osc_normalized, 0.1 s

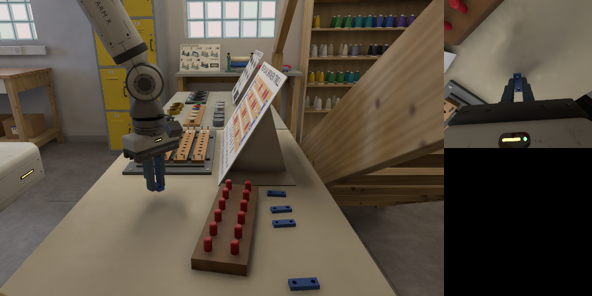R 476 86 42, 0 0 -100, -65 -76 0, 15. Camera 636 -512 348, -2 94 -35, 100 2 -1

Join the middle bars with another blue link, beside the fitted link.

[0.000, 0.123, 0.066, -0.001, 0.000, 0.050, 1.00]
